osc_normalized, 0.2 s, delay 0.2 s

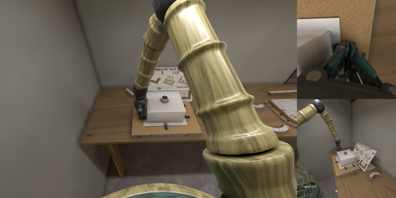R 724 -176 922, 1 1 -100, 58 81 1, 3. Base. Head -19 41. Camera 130 -28 1608, 71 -24 -66, -32 -95 0

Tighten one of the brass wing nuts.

[0.002, -0.002, 0.000, 0.001, -0.008, -0.597, 1.00, 0.000, 0.000, 0.000, 0.000, 0.000]
